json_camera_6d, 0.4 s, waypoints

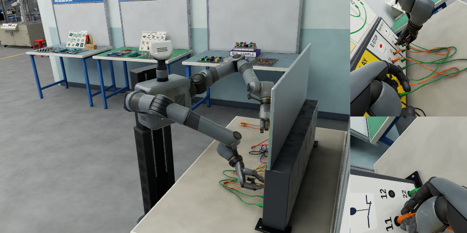R 365 280 1334, 91 26 -33, -35 90 -26, 0, tips 16 38 123, 24 58 126, 6 44 123, -14 43 56. L 452 74 1641, 7 92 39, 17 -39 90, 14, tips 18 -25 107, 26 -67 109, 6 -44 75, -13 -40 67. Base. Camera 921, -6 -92 -39
{"right": {"position": [0.365, 0.280, 1.334], "rotation": [-0.230, -0.348, -0.909, -0.352, 0.900, -0.256], "gripper": 0.000, "thumb": [0.016, 0.038, 0.123], "index": [0.024, 0.058, 0.126], "middle": [0.006, 0.044, 0.123], "ring": [-0.014, 0.043, 0.056]}, "left": {"position": [0.452, 0.074, 1.641], "rotation": [-0.984, -0.004, 0.181, 0.168, -0.393, 0.904], "gripper": 0.014, "thumb": [0.018, -0.025, 0.107], "index": [0.026, -0.067, 0.109], "middle": [0.006, -0.044, 0.075], "ring": [-0.013, -0.040, 0.067]}, "base": [0.000, 0.000, 0.000]}

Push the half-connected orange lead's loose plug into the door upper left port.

{"right": {"position": [0.379, 0.283, 1.326], "rotation": [-0.229, -0.348, -0.909, -0.352, 0.900, -0.256], "gripper": 0.000, "thumb": [0.021, 0.069, 0.108], "index": [0.022, 0.035, 0.117], "middle": [0.006, 0.032, 0.115], "ring": [-0.014, 0.043, 0.056]}, "left": {"position": [0.450, 0.073, 1.642], "rotation": [-0.983, -0.003, 0.181, 0.168, -0.392, 0.904], "gripper": 0.014, "thumb": [0.018, -0.025, 0.107], "index": [0.026, -0.068, 0.108], "middle": [0.006, -0.044, 0.075], "ring": [-0.013, -0.040, 0.067]}, "base": [0.000, 0.000, -0.001]}
